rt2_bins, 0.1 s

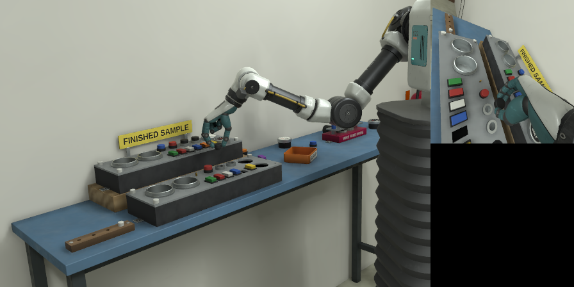R 624 -209 148, 0 0 -100, 98 -18 0, 19, tips 15 30 124, 23 64 125, 7 64 125, -10 43 56, -22 41 51. Base. Camera 756 1326 535, -8 -97 -24, -99 10 -6

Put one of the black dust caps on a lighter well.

0 127 128 119 128 128 128 243 128 128 128 128 128 128 128 128 128 128 128 128 128 128 128 128 128 128
